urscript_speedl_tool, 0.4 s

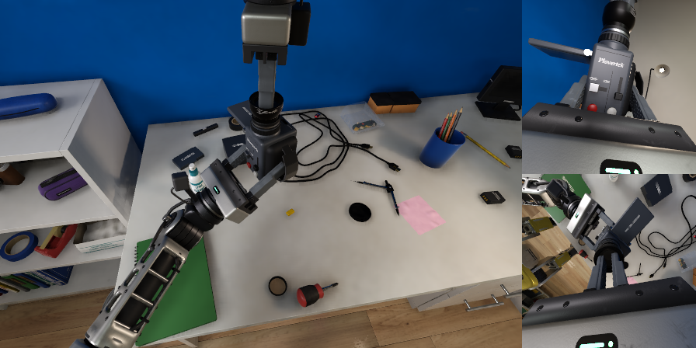R 8 202 318, -1 100 1, 10 -1 100, 12. L 12 322 313, 75 -47 46, 53 1 -85, 68. Base. Head 3 50. Camera 557, 0 77 64, 100 0 0

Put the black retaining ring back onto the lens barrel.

speedl(in_tool([0.000, 0.002, 0.000, 0.00, 0.00, -0.22]), a=5) # right
rq_move(242) # right
speedl(in_tool([0.000, 0.000, 0.000, 0.00, 0.00, 0.00]), a=5) # left
rq_move(122) # left
set_base([0.000, 0.000, 0.000])
set_head([0.00, 0.00])
